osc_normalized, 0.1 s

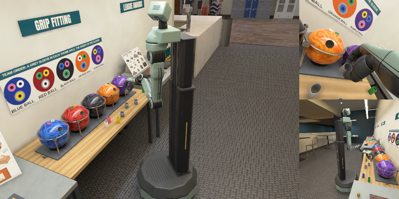R 212 -534 164, 26 -29 -92, 40 -84 37, 30, tips 19 32 149, 31 81 150, 8 80 149, -14 52 67. Base. Camera 552 1426 1100, -24 -85 -48, -96 29 -4

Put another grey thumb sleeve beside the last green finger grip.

[0.105, 0.041, 0.079, -0.074, -0.048, 0.046, 0.74, 0.000, 0.000, 0.000, 0.000, 0.000, 0.000, 0.000, 0.000, 0.000, 0.000, 0.000, 0.000, 0.000, 0.000, 0.000]
